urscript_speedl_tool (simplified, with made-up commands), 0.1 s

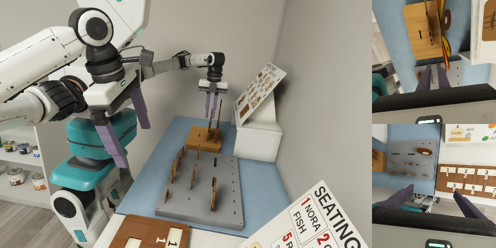R -107 250 468, 22 95 21, -20 25 -95, 128. L 140 360 983, 0 100 -2, 98 0 -17, 18. Base. Camera 531, 3 39 92, 100 -7 0

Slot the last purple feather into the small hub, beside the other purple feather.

right: speedl(in_tool([0.000, 0.000, 0.000, 0.00, 0.00, 0.00]), a=5)
right: rq_move(0)
left: speedl(in_tool([-0.225, -0.051, 0.078, 0.06, 0.16, -0.01]), a=5)
left: rq_move(219)
set_base([0.000, 0.000, 0.00])
